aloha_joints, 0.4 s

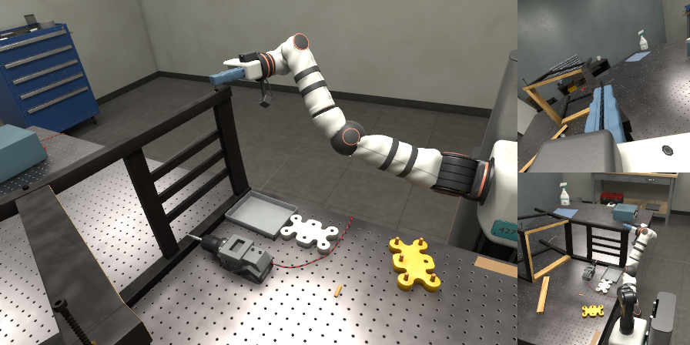R joints 129 66 52 29 -91 -31, 248 -704 354, 91 -42 1, -41 -90 -15, 3. Torso joints 489. Camera 876 -182 627, -68 -47 -56, -51 86 -10
[2.245, 1.149, 0.909, 0.506, -1.595, -0.540, 0.03, 0.489]

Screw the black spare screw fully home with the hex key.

[2.362, 1.069, 0.811, 0.304, -1.604, -0.581, 0.00, 0.489]
